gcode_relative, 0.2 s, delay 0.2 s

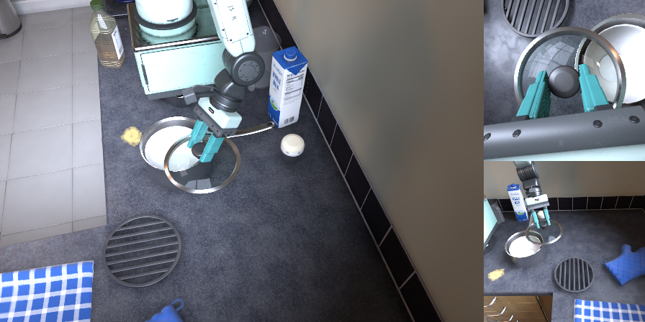R 391 -18 160, 22 -49 -84, -92 -40 0, 40. Camera 975 -74 884, -58 15 -80, 24 97 1

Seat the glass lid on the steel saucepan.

G91 G1 X-31.9 Y-16.8 Z1.9 A-0.4 B-0.1 C-7.6 S30.1
